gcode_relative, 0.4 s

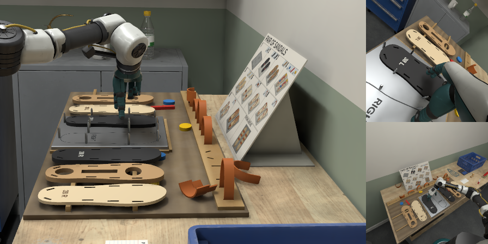R 409 -451 83, -3 -1 -100, 57 82 -3, 96, tips 15 -9 124, 23 103 125, 6 102 125, -10 40 66, -21 39 60. Base. Camera -567 -1702 525, 67 69 -29, 72 -69 3

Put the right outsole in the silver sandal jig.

G91 G1 X-4.5 Y-2.6 Z0.7 A0.1 B-0.1 C0.0 S96.0
M100 (base) -41.5 -15.4 -7.7
